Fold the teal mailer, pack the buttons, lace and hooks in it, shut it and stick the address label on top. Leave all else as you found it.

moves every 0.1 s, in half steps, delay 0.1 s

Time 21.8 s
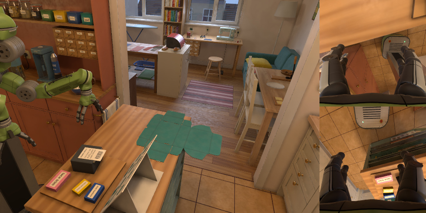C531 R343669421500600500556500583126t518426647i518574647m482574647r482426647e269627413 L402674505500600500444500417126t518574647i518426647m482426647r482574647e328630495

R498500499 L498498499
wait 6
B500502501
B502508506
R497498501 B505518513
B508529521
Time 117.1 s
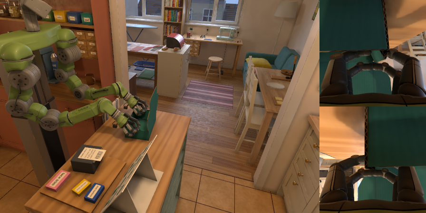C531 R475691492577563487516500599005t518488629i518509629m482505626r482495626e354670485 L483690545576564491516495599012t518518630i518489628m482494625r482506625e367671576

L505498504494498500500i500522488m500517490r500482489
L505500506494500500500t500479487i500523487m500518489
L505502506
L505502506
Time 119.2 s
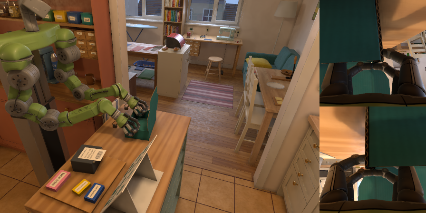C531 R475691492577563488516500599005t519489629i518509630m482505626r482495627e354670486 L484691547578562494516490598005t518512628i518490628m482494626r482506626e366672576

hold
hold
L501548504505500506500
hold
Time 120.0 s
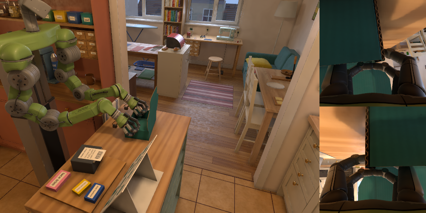C531 R475691492577562487516500599005t519489629i518509630m482505627r482495627e354670485 L484691546578562496516488598006t518512629i518490629m482495626r482506627e367672576

L502506501500500500500t500490496i500514493m500509496r500490496
R500506500
hold
R498500499 L500500500
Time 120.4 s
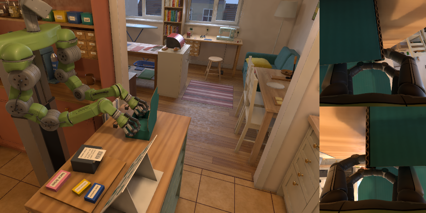C531 R476691492577562488516500599005t519489629i518509630m482505627r482495628e354670485 L485691546578562495516488598005t518512630i518490629m482495627r482506628e367672576

Rm500491495r500509494 Lm500508495r500491495
R500500500m500493495r500508494 Li500515491r500491494
Rt500509495i500486491m500492495 Lr500492494
Rm500493495r500507494
R498498499 L498498499
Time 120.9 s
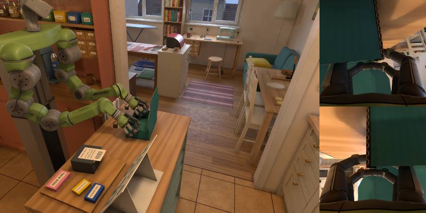C531 R476691492577563488516500599005t519489629i518509630m482506627r482495628e354670485 L485691546578563495516488598005t518511630i518490630m482494627r482506628e367671576

Rm500494495 Lm500507494r500493494
Rr500506495
Rm500495496 Lm500506495
Rt500507496i500489493m500497497r500504497 Lt500493496i500512493m500504497r500496497
Rt500503498i500495497m500502499r500499499 Lt500497498i500505497m500499499r500501499
Rt500499500i500501500m500505501r500495501 Lt500501500i500499500m500496500r500505500
Rm500506501r500494501 Lt500501500m500495501r500505501
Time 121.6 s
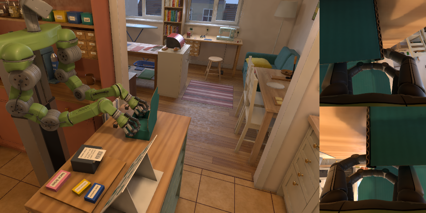C531 R476691492577563488516500599005t519489629i518510630m482507625r482493626e354670485 L485691546578562495516488598006t518512630i518490630m482494626r482507626e367671576

Rt500498500i500502500m500505501r500494501 Lt500502500i500498500m500495501r500505501
Rt500498499i500502499 Lt500502500i500497500
Rt500495500i500506500m500505501r500495501 Lt500505500i500494500m500494501r500505501
Rt500489501i500511500m500511502r500489502 Lt500510501i500489500m500489502r500511502
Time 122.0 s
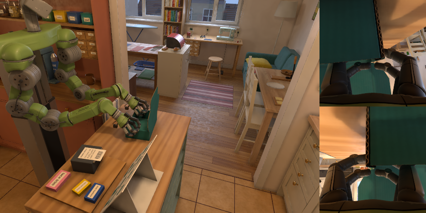C531 R476691492577563488516500599010t519486629i518512630m482512626r482487627e354670485 L485691546578562495516488598011t518514630i518487630m482488627r482512627e367671576

Rt500486501i500516500m500516503r500484502 Lt500514500i500485500m500483503r500516502
Rt500484503i500518503m500519506r500481505 Lt500516503i500483503m500481506r500519505
Rt500486509i500519511m500519513r500483511 Lt500515508i500482511m500483511r500520512
Rt500489512i500513511m500515513r500485513 Lt500512511i500488511m500485512r500512511
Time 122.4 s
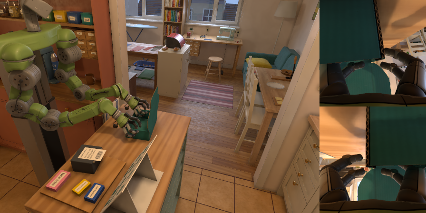C531 R476691492577563488516500599044t519469632i518529632m482530631r482470631e354670485 L485691546578562495516488598043t518531632i518471632m482471632r482529631e367671576

Rt499493508i500509508 Li500491509r500509509
hold
Rt500498501 Lt500501502
Rm500499500r500501500 Lt500502501
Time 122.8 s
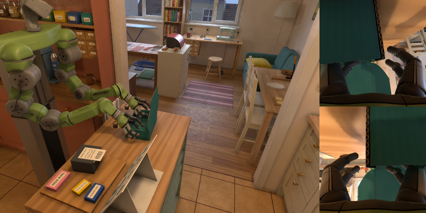C531 R476691492577563488516500599065t518460642i518541642m482542643r482458643e354670485 L485691546578562496516488598065t518540642i518459643m482459642r482541642e367671576

Rt501500500 Lt501500500
Rt500499500 Lt500499499
Lt500500499
Lt500501500
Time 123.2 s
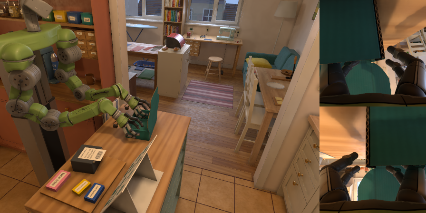C531 R476691492577563488516500599066t519459643i518541642m482541642r482459643e354670485 L485691546578562496516488598065t518540643i518459643m482459642r482541643e367671576

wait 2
L497500501
R496502499499500502500 L496512501501500503500
R494500498 L493520502503500503500
R495460496501500503500 L494476505
R495414490501500503500 L496422507500498500500
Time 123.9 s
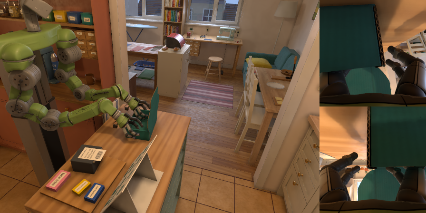C531 R475691492576563487516500599066t519459643i518541642m482541642r482459643e354670485 L485693547577563496516487598066t518541643i518459643m482459642r482541643e366672576

R484404464502500513500 L497408518489488503500
R471424430504500528500 L499428531477476507500
R465442410505500537500 L502448542467466511500
R462456398506502542500 L503458551463460512500
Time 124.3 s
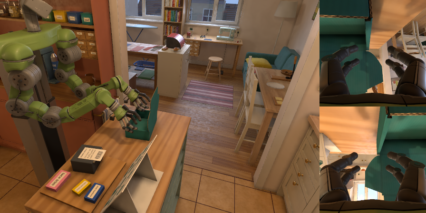C531 R472674484570571489516500599066t519459643i518541642m482541642r482459643e359663484 L484678551576565498507495600066t518541643i518459643m482459642r482541643e370667575

R459462395507502544500 L502464555461458511500
R457464395508502542500e557440459 L502466555461460511500e511488504
R448470398506504535500 L504464554462460509500
R439478399504508526500e520474462 L507462550461460511500
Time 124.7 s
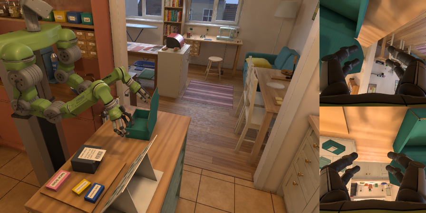C531 R463666462545589493517500599066t519459643i518541642m482541642r482459643e369650478 L485670562571571500477523595066t518541643i518459643m482459642r482541643e374663576

R431486403503512518500e505490464 L510468541461460511500e522482505
R429488405502516513500 L513474531461458511500
R426492406504516514500 L516476524460458513500
R428494409504516514500e489486467 L519476520463460512500
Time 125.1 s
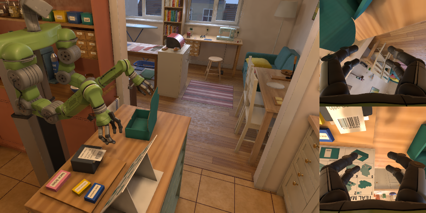C531 R449663441532594492524500597066t519459643i518541642m482541642r482459643e370646470 L488664571565576499448546572066t518541643i518459643m482459642r482541643e381657578

R428494409502516513500 L521478521463460512500
R428492407502514513500 L521478519461460511500
R428492409503514511500e492478464 L522478517460460508500e519482506
R430492414503514511500 L521478519462460509500
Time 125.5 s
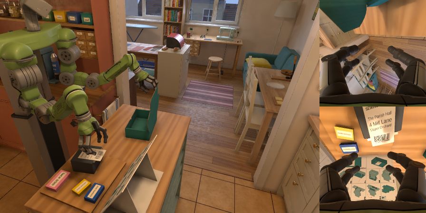C531 R434661421522597493535499594066t519459643i518541642m482541642r482459643e366641463 L492659575559581495427556538066t518541643i518459643m482459642r482541643e389649580

R454494444500510508500 L513484512477474507500
R481496480499504504500
L497498501498498499500
hold
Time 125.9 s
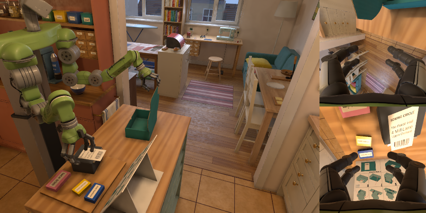C531 R424660408516598493541500591066t519459643i518541642m482541642r482459643e365638458 L495656577556582491419557513066t518541643i518459643m482459642r482541643e394644581

R499500504
hold
hold
L497498501
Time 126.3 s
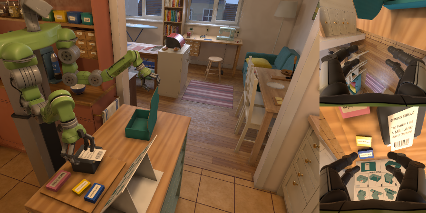C531 R424661409516598492541501591066t519459643i518541642m482541642r482459643e365638458 L495656577557582491419557512066t518541643i518459643m482459642r482541643e394645581

R497498501 L495496503
L494496505
R497498503
hold
hold
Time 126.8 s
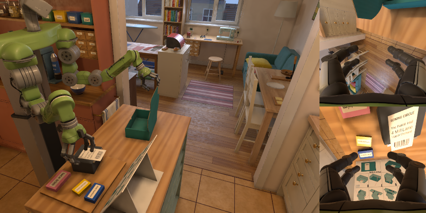C531 R424660409516598492541501591066t519459643i518541642m482541642r482459643e365638458 L495656578557582491419557512066t518541643i518459643m482459642r482541643e393645581

hold
Lt500503501i500497501m500498502r500502501
Lt500512504i500488504m500489505r500511504
Lt500520505i500477504m500480505r500523505
Lt500526503i500473503m500473503r500524504
Li500478500m500478500r500522500
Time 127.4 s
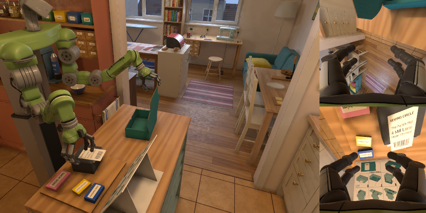C531 R424660409516598492541501591066t519459643i518541642m482541642r482459643e365638458 L495656578557582491419557512089t519553647i518448647m482448647r482552647e393645581

Li500488499r500512499
Lt500507499
Lt500504499
Lt500502500
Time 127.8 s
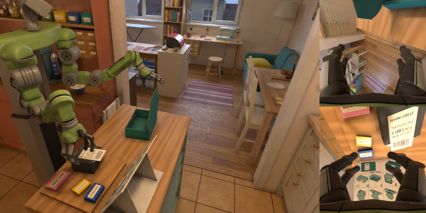C531 R424660409516598492541501591066t519459643i518541642m482541642r482459643e365638458 L495656578557582491419557512126t519572647i518426647m482426647r482574647e393645581

Rt500498501i500502501m500502501r500498501
Rt500489504i500510504m500511504r500490504 Lt500499500
Rt500481505i500522505m500522505r500478505
Rt500475504i500524504m500524504r500476504
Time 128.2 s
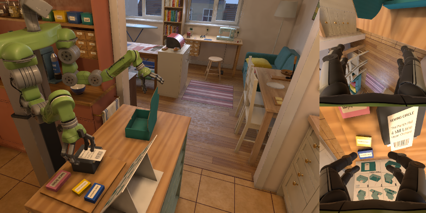C531 R424660409516598492541501591073t519455644i518544644m482544644r482456644e365638458 L495656578557582491419557512126t519574647i518426647m482426647r482574647e393645581

Rt500479500i500523500m500522500r500478500
Rt500487499i500513499m500513499r500487499
Rt500493499
hold
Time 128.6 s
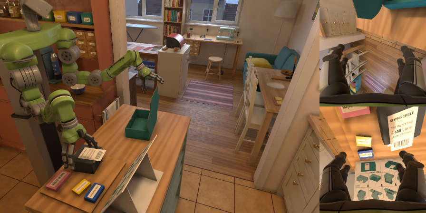C531 R424660409516598492541501591126t519429647i518572647m482572647r482429647e365638458 L495656578557582491419557512126t519574647i518426647m482426647r482574647e393645581

Rt500499500
R505508491500498500500t500511500i500494500m500494500r500505500 Lt500495500i500505500m500505500r500495500
R520532470499496502500t500513500i500488500m500489500r500511500 Lt500489500i500511500m500511500r500489500
R534554452501494503500i500488500m500488500r500512500e535524463 Lt500488500i500512500m500512500r500489500
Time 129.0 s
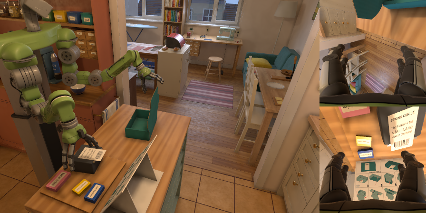C531 R425661408516598492540501591126t519428647i518573647m482573647r482427647e366639458 L495656578557582491419557512126t519573647i518427647m482427647r482573647e393645581

R540562445501492503500t500508499i500488500m500489500r500511500e533512462 Lt500490500i500511500m500511500r500490500
R541562443499490502500t500506500i500495500m500496500r500504500e533512462 Lt500493500i500511500m500511500r500490500e502500501
R540558445500490500500t500505500i500495500m500496500r500504500 Lt500495500i500511500m500511500r500490500
R530546457498494499500t500499500i500498500m500499500r500501500 Lt500495500i500511500m500511500r500490500
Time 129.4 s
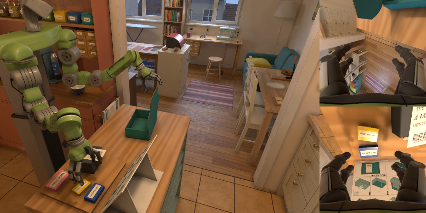C531 R433674397513599495535500594101t519442647i518558647m482559647r482441647e373642449 L495656578557582491419557513101t519559647i518442647m482442647r482559647e394645581

R515522479t500500501i500488501m500488501r500511501 Lt500494500i500511500m500511500r500490500
Rt500499500i500499500m500497500r500503500 Lt500493500i500511500m500511500r500490500
R497496503498500499500t500502500i500495500m500496500r500504500 Lt500492500i500511500m500511500r500489500
Rt500511500i500488500m500488500r500512500 Lt500492500i500511500m500512500r500489500
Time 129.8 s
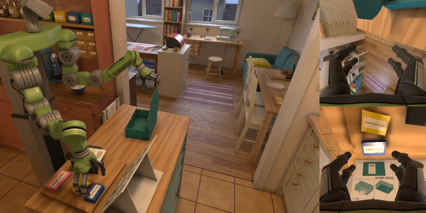C531 R437681391513599495532500595093t519442647i518551647m482552647r482447647e377644445 L495656578557582491419557513081t519552647i518455647m482455647r482547647e393645581

Rt500500499i500502500m500502500r500499500 Lt500492500i500512500m500512500r500489500
R499504502t500499499i500506499r500496499 Lt500492500i500512500m500512500r500488500
R499528504500498500500i500510499r500492499 Lt500491500i500512500m500512500r500488500
R500554506503496499500m500504499 Lt500489500i500507500m500506500r500487500
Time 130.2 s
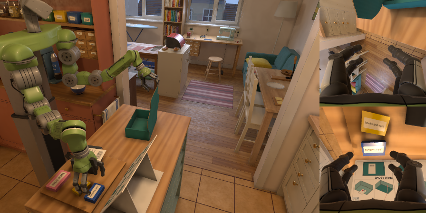C531 R437681391513599495532501595089t519445647i518551647m482551648r482449647e377645445 L495656578557582491419557512057t519542647i518468647m482468647r482534647e393645581

R500558506503496499500i500502500 Lt500488500i500506500m500506500r500494500
R499548504500498500500 Lt500488500i500504500m500504500r500494500
R497544501 Lt500498499i500504499m500504499r500496499
R497542501 Lt500494498i500512496m500512496r500487496
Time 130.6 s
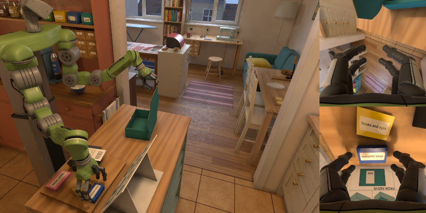C531 R438692392513599496530500595095t519445646i518556646m482555647r482445647e376650446 L495656578557582491419557513035t519528647i518477647m482477647r482524647e393645581

R497526503 Lt500495500i500501500m500501500r500499500
Lt500494499i500506498m500506498r500494498
Lt500501501i500495502m500495502r500505502
Lt500499501r500504501
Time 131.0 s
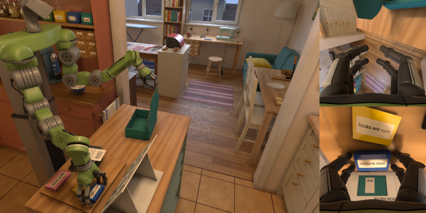C531 R437698392513599496530500595095t519445646i518556646m482555647r482445647e375653447 L495656578557582491419557513022t518522646i518483645m482483645r482517645e393645581

hold
Lt500498500
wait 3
Rt500506500i500495500m500495500r500505500
hold
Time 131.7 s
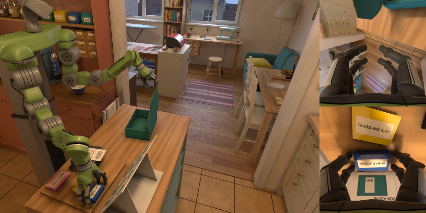C531 R437698392513599496530500595095t519445646i518556646m482555647r482445647e375653447 L495656578557582491419557513026t519521647i518479647m482479647r482521647e393645581

Ri500495500m500495500r500505500
Ri500495500m500495500r500505500
Ri500495500m500495500r500505500
Rt500501500i500495500m500495500r500505500
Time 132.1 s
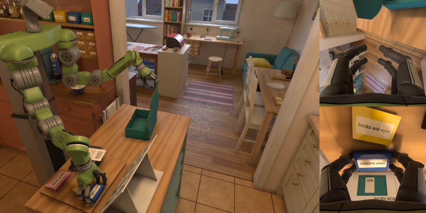C531 R437698392513599496530500595084t519450646i518550646m482550647r482450646e375653447 L495656578557582491419557513026t518521647i518479647m482479647r482521647e393645581

Rt500503500i500495500m500495500r500505500
Rt500504500i500495500m500499500r500501500
Rt500504500i500495500
Rt500499500i500498500m500499500r500502500
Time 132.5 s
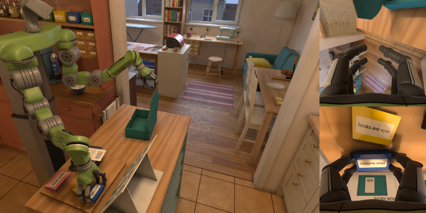C531 R437698392513599496530500595078t519453646i518546646m482547647r482453646e375653447 L495656578557582491419557512026t519521647i518479647m482479647r482521647e393645581

Rt500504500i500492500m500491500r500509500
Rt500509500i500485499m500484499r500516499
Rt500513499i500481498m500480498r500520498
hold
Rm500482498
Rt500510500
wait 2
R497494501
R497486501
R499472502
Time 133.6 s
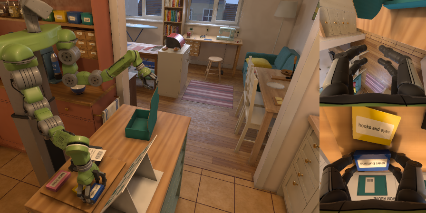C531 R437698392513599496530500595074t519454647i518544646m482544646r482455646e375653447 L495656578557582491419557513026t519521647i518479647m482479647r482521647e393645581

R499454502
R497436501
R497424501
R497434501
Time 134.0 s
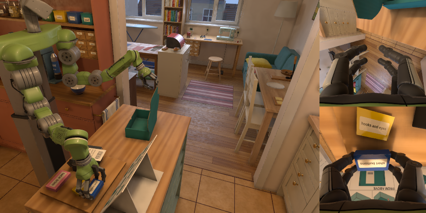C531 R437689392513599496530500595074t519454647i518544646m482544646r482455646e376649446 L495656578557582491419557513026t518521647i518479647m482479647r482521647e393645581

R497464501
hold
hold
hold
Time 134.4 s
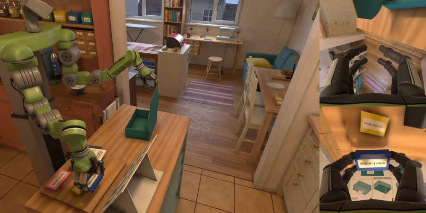C531 R437680392513599496530500595074t519454647i518544646m482544646r482455646e377644445 L495656578557582491419557512026t519521647i518479647m482479647r482521647e393645581

hold
hold
L497498503
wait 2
R507474525
R519452554500498500500
R528462584
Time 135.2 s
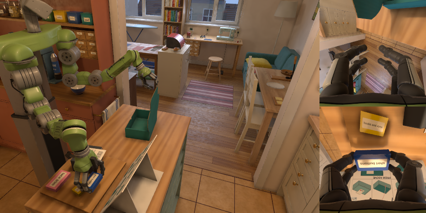C531 R438679394513599496530500595074t519454647i518544646m482544646r482455646e377643446 L495656578557582491419557513026t519521647i518479647m482479647r482521647e393645581

R535486605500496500500
R540496615
R542498615502496501500e510506549 Le502498501
R542500614
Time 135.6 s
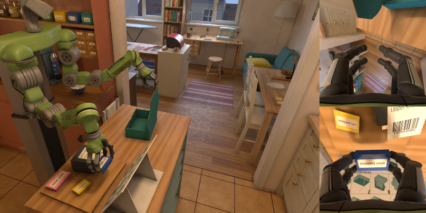C531 R446674414514599496528500596074t519454647i518544646m482544646r482455646e378641457 L495656578557582491419557512026t519521647i518479647m482479647r482521647e393645581

R541500611502496501500
R541498611
R540498613501496498500
R540498615
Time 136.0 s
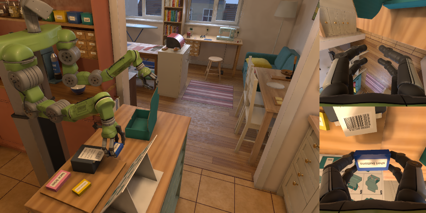C531 R455674438513599496526500597074t519454647i518544646m482544646r482455646e380641467 L495656578557582491419557512026t518521647i518479647m482479647r482521647e393645581

R539498612502496501500
R539498610
R541500611501496498500
R541500611501496498500
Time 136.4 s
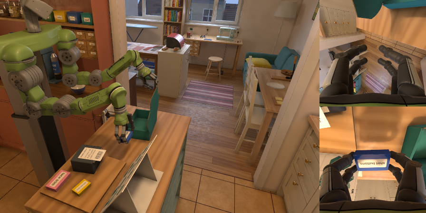C531 R464674463513599497524500597074t519454647i518544646m482544646r482455646e384639476 L495656578557582491419557512026t519521647i518479647m482479647r482521647e393645581

R539498610
R539496610503496499500
R539496610
R539498610501496498500
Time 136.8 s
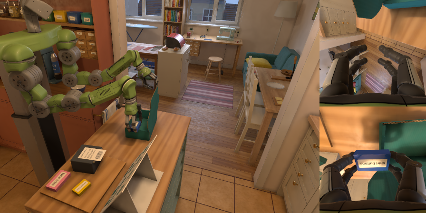C531 R473674487513599497521500598074t519454647i518544646m482544646r482455646e391636485 L495656578557582491419557512026t519521647i518479647m482479647r482521647e393645581

R539500610
R538512606501496498500
R534530594
R520566556
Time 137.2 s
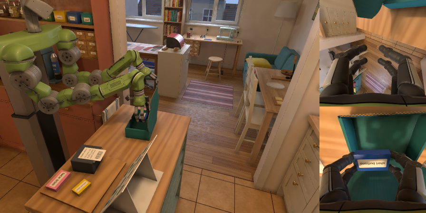C531 R482675511513599497519501598074t519454647i518544646m482544646r482455646e400631496 L495656578557582491419557512026t519521647i518479647m482479647r482521647e393645581

R506594521 L496498499
R498592499
R496568492
R495548494
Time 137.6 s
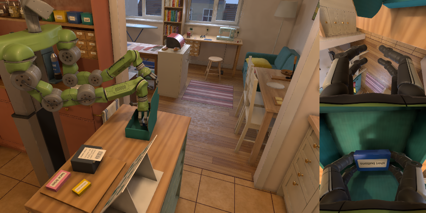C531 R485692519513599497518501598074t519454647i518544646m482544646r482455646e402637500 L495656579557582491419557512026t519521647i518479647m482479647r482521647e393645581

R497534497
R498518499
R499504497
hold
